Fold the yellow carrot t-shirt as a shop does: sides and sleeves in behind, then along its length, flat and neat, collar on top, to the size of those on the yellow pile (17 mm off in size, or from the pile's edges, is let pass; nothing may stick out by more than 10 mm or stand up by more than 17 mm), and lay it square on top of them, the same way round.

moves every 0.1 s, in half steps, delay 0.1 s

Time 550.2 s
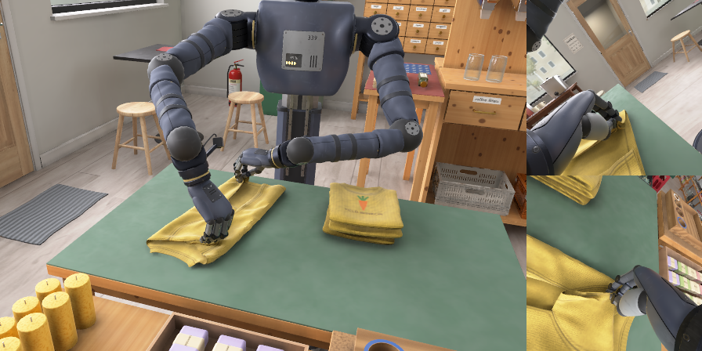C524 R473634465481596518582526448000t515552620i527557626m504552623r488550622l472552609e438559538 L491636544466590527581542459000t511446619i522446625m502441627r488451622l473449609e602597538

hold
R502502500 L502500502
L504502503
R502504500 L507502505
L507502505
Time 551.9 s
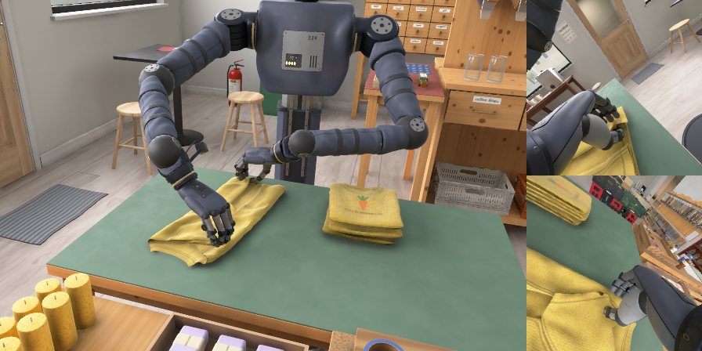C524 R477634463511599499584490447028t515525625i521568625m504568625r488569622l472571609e430568547 L495636545474594522585533459023t515472625i521435625m504435625r488434622l472432609e604595535

R511498495i500502500 L508496497500500498500
R513496494 L509494495
R511494495 L507490495
R509492495 L506484497
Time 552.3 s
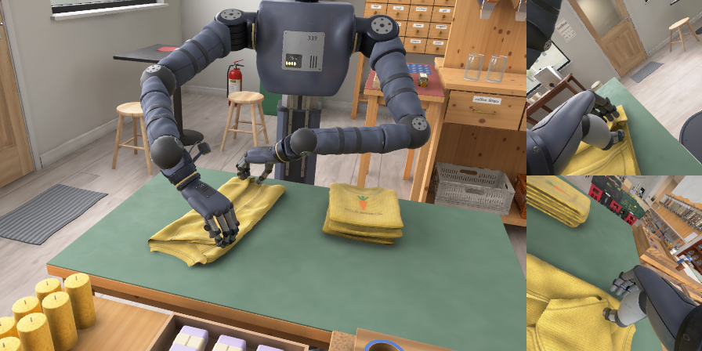C524 R479634462512599499584490447033t515523625i521571625m504571625r488572622l473573609e431568546 L497636544476595521586531459024t515473625i521434625m504434625r488433622l472431609e605594535

R509488495 L504478500
R509480495 L504474500
R506470497 L504470500
R502464500 L502466498
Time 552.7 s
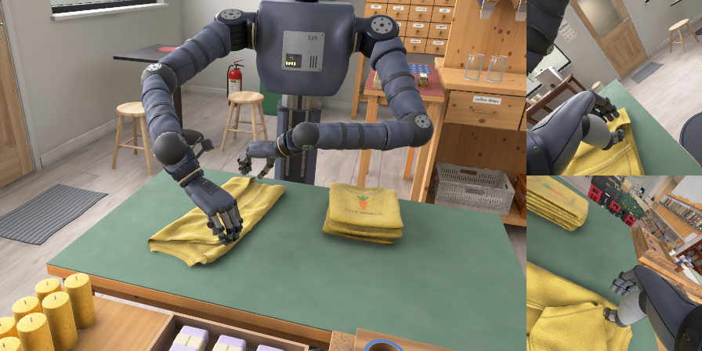C524 R481630461512599499584490447034t515523625i521571625m504571625r488572622l473573609e431567545 L498630544476595521586531459024t515473625i521434625m504434625r488433622l472431609e606592533

R500462500 L500466500e502480486
R500468500 L500472500
R500482500 L500484500
hold
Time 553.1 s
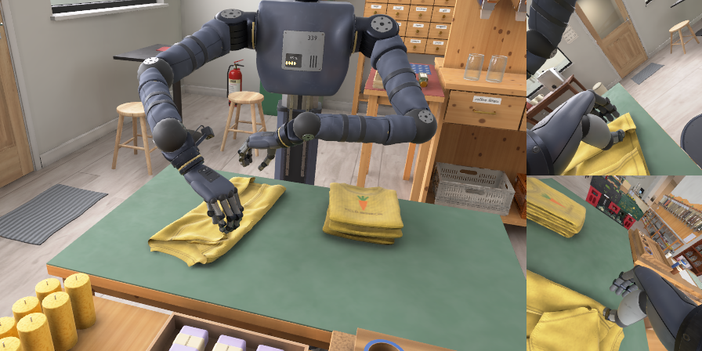C524 R481623461511599499584490447034t515522625i521571625m504571625r488572622l473573609e429563545 L498624543476595521586531459024t515473625i521434625m504434625r488433622l472431609e607588531

hold
hold
B497500493
B492500479
R497498504 B485501462
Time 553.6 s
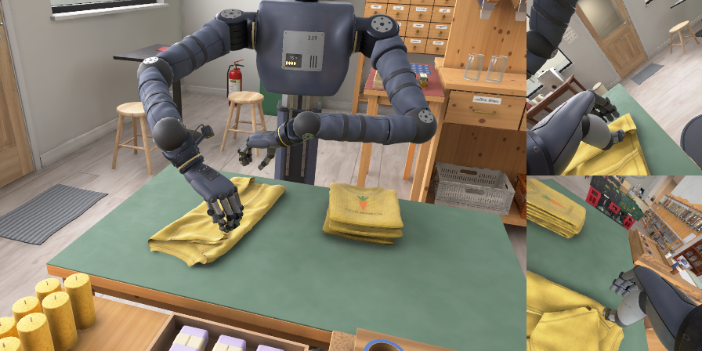C524 R480623461512599499584490446034t515523625i521571625m504571625r488572622l473573609e429563546 L497624544476595522586531459024t515473625i521434625m504434625r488433622l472431609e607588531

B480501447
L497498507 B476501438
R498498502 B474502434
B474502434
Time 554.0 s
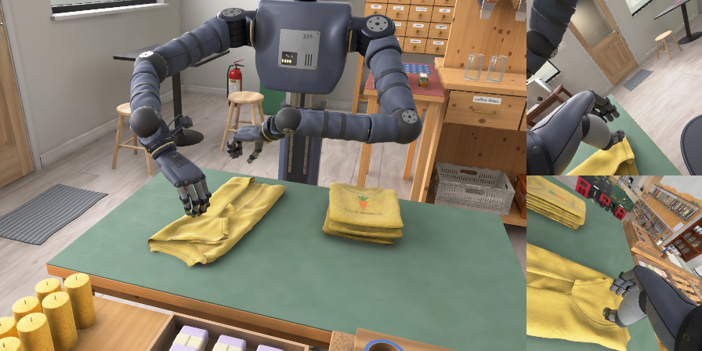C524 R459623479511599498575490435034t515522625i521571625m504571625r488572622l473573609e421563570 L488624558479595525579531447024t515473625i521434625m504434625r488433622l472431609e595588529

B476501440
B481501452
B486501465
R503502496 L500502496500500500500 B493500481
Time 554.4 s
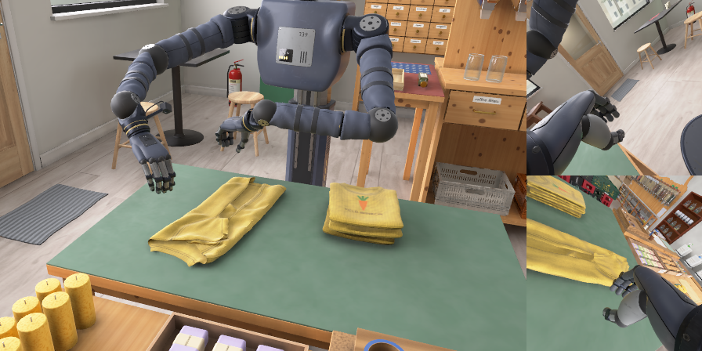C524 R437623506511599495562489422034t515522625i521571625m504571625r488572622l473573609e416563602 L480624578484595528568531433024t515473625i521434625m504434625r488433622l472431609e579588530

L502502495
R503502494
hold
hold
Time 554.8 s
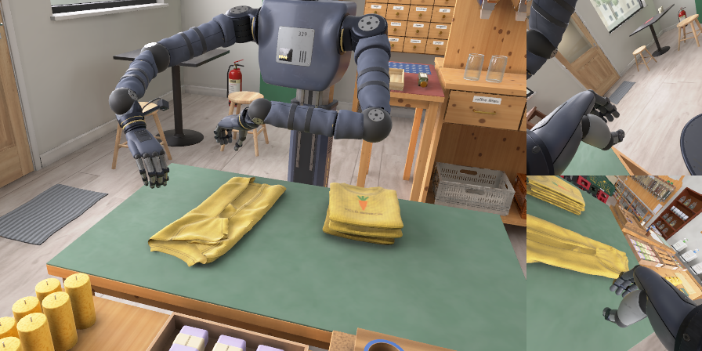C524 R434623510511599495559490420034t515522625i521571625m504571625r488572622l473573609e416563607 L479624581485595528566531431024t515473625i521434625m504434625r488433622l472431609e577588530

hold
hold
hold
L501500497
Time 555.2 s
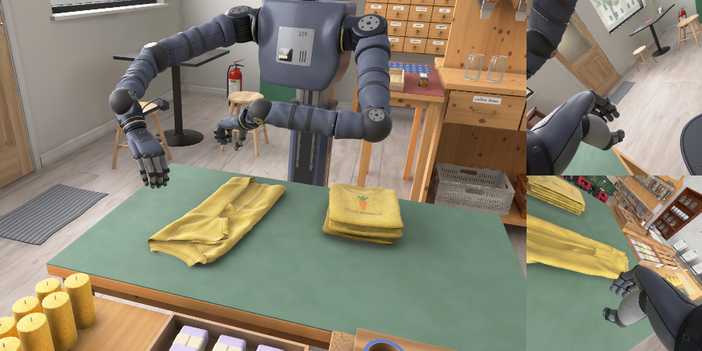C524 R434623510511599495559490420034t515522625i521571625m504571625r488572622l473573609e416563607 L479624581485595528566531431024t515473625i521434625m504434625r488433622l472431609e577588530

R503500505500502500500 L506500495500494500500
R506500511500506500500i500501500l500501500 L511500490502486499500i500499500m500499500l500499500
R507500514501508497500 L513500486503484496500
R507498514501508497500 L514502484501484497500t500501500r500499500
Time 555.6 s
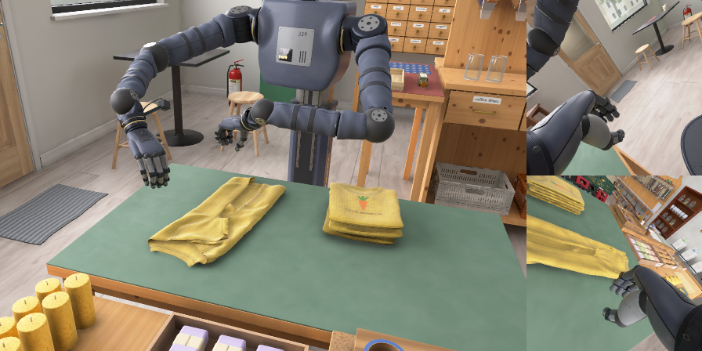C524 R435623511510599495558490419034t515522625i521571625m504571625r488572622l473574609e415563609 L480624580484595528569531435025t515473625i521434625m504433625r488433622l472431609e579588530

R507500514501508497500 L513502482501482497500
R509500513502508499500t500499500r500501500 L515502481503480496500i500499500m500499500r500499500l500499500
R513500516502508499500 L517502480504478498500
R513498516501510497500 L518502479502476499500t500501500i500499500r500499500l500499500
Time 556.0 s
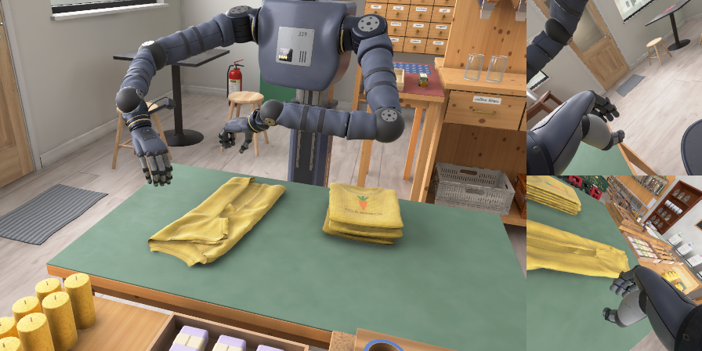C524 R436623514512599495553490416034t515522625i521572625m504571625r488572622l473574609e412562612 L483624576483595527578530445026t515474625i521433625m504433625r488432622l472430609e586588530

R515500519501510497500 L520502478501476497500
R517500520501510497500i500501500m500501500l500501500 L521502475503474496500t500502500i500499500m500499500r500499500l500499500
R521500523501512497500 L523504474503472496500t500501500
R522500525501514497500 L523504474503470496500t500501500i500499500m500499500r500499500l500498500
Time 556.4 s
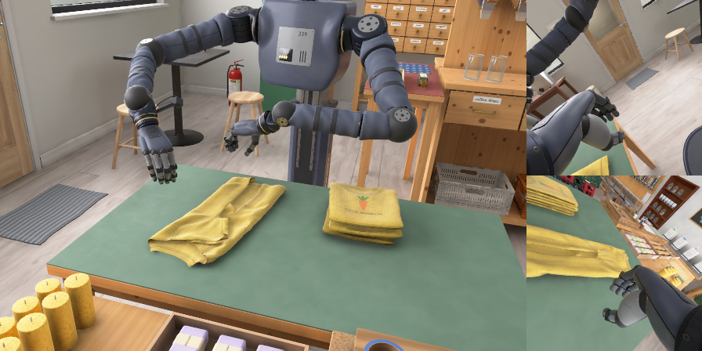C524 R440623518513599495546489412035t515522625i521572625m504572625r488573622l473574609e410561617 L487625571479595525587529461028t515475625i521432625m504432625r488431622l472429609e595588531

R526500527501512497500e487484523 L524504472504468495500t500501500i500499500m500499500r500499500l500499500
R527498526501514497500t500499500m500501500r500501500e488480520 L526504468503468494500t500502500i500498500m500499500r500498500l500498500
R530500527503514496500e490484519 L526504468502466495500i500499500m500499500l500499500
R532502531503514496500l500501500 L526504468502464495500i500499500m500498500l500499500
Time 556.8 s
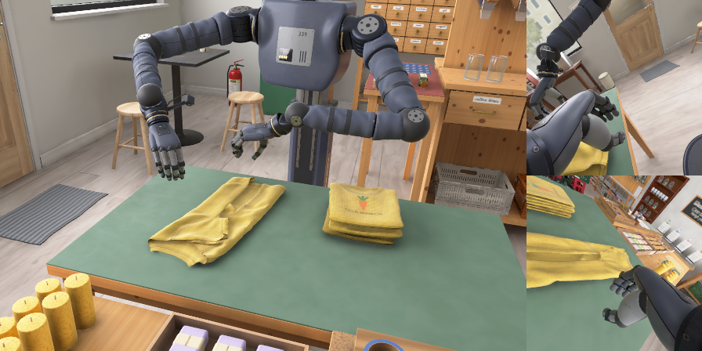C524 R445623523514599494536489407036t515521625i521573625m504573625r488573622l473575609e407558622 L493626564477595523595527484031t515476625i521430625m504430625r488430622l472428609e604588534

R533500532503516496500 L528504467504464495500t500501500i500499500m500499500l500499500
R533500532503518496500t500499500i500501500 L528502467504464495500t500501500m500499500r500499500
R537502532500520496500 L528504467503464494500t500501500i500499500m500499500l500499500
R540504533500524496500m500501500r500501500l500501500 L526504468502464495500t500502500i500498500m500498500r500498500l500498500
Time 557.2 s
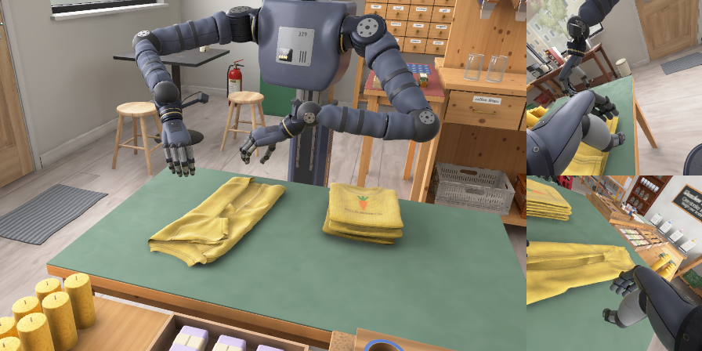C524 R452623530516599494525490404037t515521625i521573625m504573625r488574622l473576609e405557626 L499626557475595519597523511034t515477625i521429625m504429625r488428622l472426609e613590539

R542504532500524496500 L526504468502466495500m500499500
R541504530501524497500t500499500i500501500 L525504471503466496500m500499500
R543506530501524497500 L524504472503468496500
R544508529500522496500 L524504472503470496500t500501500i500499500m500499500r500499500l500499500
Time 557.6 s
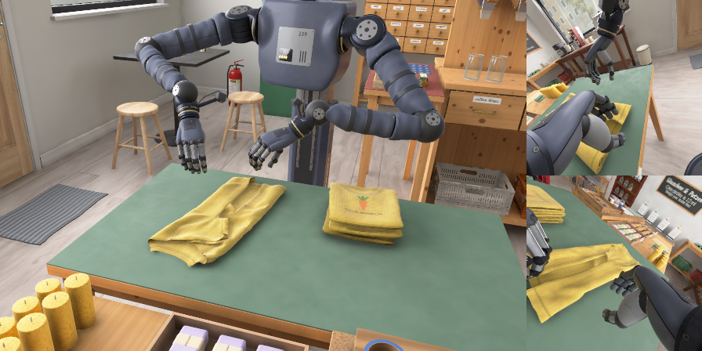C524 R460624536517598491510489401039t515520625i521574625m504574626r488574622l472577609e406563631 L504627551474595515592520533037t515479625i521427625m504427625r487427622l472425609e619593545

R544508527500520496500e510532502 L522504473503472494500e511504512
R541508526501520497500e512530498 L521502475502472495500t500502500m500499500r500499500l500499500e507504510
R540510524501518497500e514532497 L517502477503474496500t500501500
R539508522499516498500t500499500m500501500r500501500l500501500e515532494 L517504480503476496500t500501500i500499500m500499500r500499500l500499500
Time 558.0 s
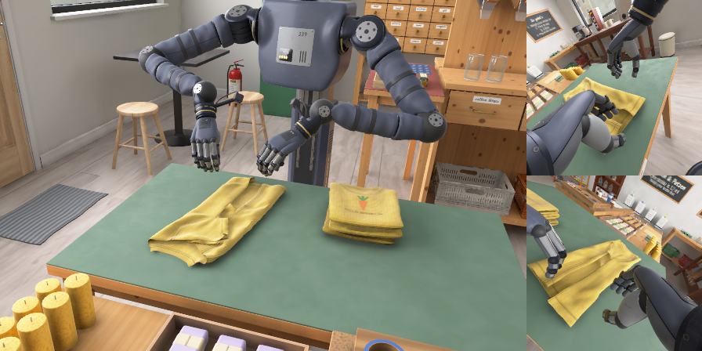C524 R470626543518598488491489401040t515519625i521575625m504574626r488575622l472577609e408570632 L509628544474596511581516556039t515480625i521426625m504426626r487426622l472424609e622594549

R536508522499516498500 L517502480501478497500
R535508520501514497500 L515502481501480497500
R533506519501512497500 L513502482503482496500
R530506518499512498500i500501500 L512502485503484496500t500501500m500499500r500499500l500499500
